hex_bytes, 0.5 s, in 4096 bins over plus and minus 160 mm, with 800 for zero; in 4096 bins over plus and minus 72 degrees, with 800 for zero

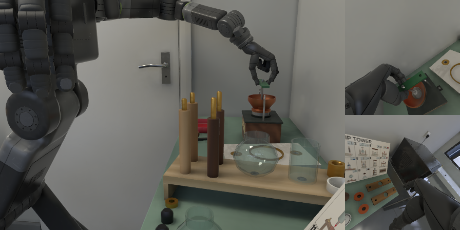R -110 28 278, 0 100 0, 36 0 -93, 96, tips 15 -12 123, 21 106 124, 4 106 125, -13 107 122, -28 104 102. L 304 163 1003, 3 100 -1, -99 3 16, 18, tips 15 -31 124, 23 -64 125, 6 -64 125, -11 -42 56, -22 -42 51. Base. Camera 377, -1 26 96, 100 3 0

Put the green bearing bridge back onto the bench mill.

80080080080080080000080080080080080080080080080080080080080080080080480F8E3800800800F70800800800800800800800800800800800800800800800800800800
